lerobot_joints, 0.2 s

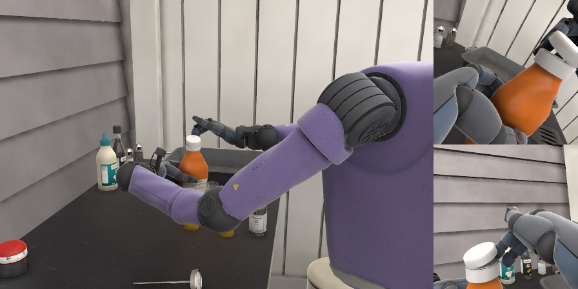R joints 76 -13 -84 56 -36 -23 143, 606 268 198, 25 86 -44, 81 6 58, 0, tips 44 84 67, 26 42 107, 7 42 107. L joints 44 30 -3 59 99 -81 -6, 593 293 104, -25 -90 -36, -96 28 -2, 43, tips 16 -6 105, 26 -64 107, 7 -64 107. Torso joints 252. Camera -365 842 488, 80 -54 -26, -55 -83 1
{"right_j1.pos": 75.6, "right_j2.pos": -13.1, "right_j3.pos": -83.9, "right_j4.pos": 56.0, "right_j5.pos": -35.8, "right_j6.pos": -22.8, "right_j7.pos": 143.4, "right_grip.pos": 0, "right_thumb_x.pos": 44.4, "right_thumb_y.pos": 84.3, "right_thumb_z.pos": 66.7, "right_index_x.pos": 26.3, "right_index_y.pos": 42.0, "right_index_z.pos": 107.4, "right_middle_x.pos": 7.2, "right_middle_y.pos": 41.9, "right_middle_z.pos": 107.4, "left_j1.pos": 44.0, "left_j2.pos": 29.7, "left_j3.pos": -3.0, "left_j4.pos": 59.3, "left_j5.pos": 99.0, "left_j6.pos": -81.3, "left_j7.pos": -6.1, "left_grip.pos": 52, "left_thumb_x.pos": 16.5, "left_thumb_y.pos": -6.2, "left_thumb_z.pos": 105.5, "left_index_x.pos": 26.3, "left_index_y.pos": -64.4, "left_index_z.pos": 106.6, "left_middle_x.pos": 7.2, "left_middle_y.pos": -64.4, "left_middle_z.pos": 106.5, "t1.pos": 252.2}

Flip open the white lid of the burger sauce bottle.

{"right_j1.pos": 76.5, "right_j2.pos": -12.9, "right_j3.pos": -84.5, "right_j4.pos": 57.4, "right_j5.pos": -33.5, "right_j6.pos": -23.7, "right_j7.pos": 142.2, "right_grip.pos": 0, "right_thumb_x.pos": 44.4, "right_thumb_y.pos": 84.3, "right_thumb_z.pos": 66.8, "right_index_x.pos": 26.3, "right_index_y.pos": 39.4, "right_index_z.pos": 106.2, "right_middle_x.pos": 7.2, "right_middle_y.pos": 41.1, "right_middle_z.pos": 106.7, "left_j1.pos": 44.0, "left_j2.pos": 29.7, "left_j3.pos": -3.2, "left_j4.pos": 59.0, "left_j5.pos": 98.6, "left_j6.pos": -81.2, "left_j7.pos": -6.0, "left_grip.pos": 34, "left_thumb_x.pos": 22.0, "left_thumb_y.pos": -47.0, "left_thumb_z.pos": 94.7, "left_index_x.pos": 26.3, "left_index_y.pos": -38.4, "left_index_z.pos": 95.3, "left_middle_x.pos": 7.2, "left_middle_y.pos": -49.5, "left_middle_z.pos": 102.3, "t1.pos": 252.0}
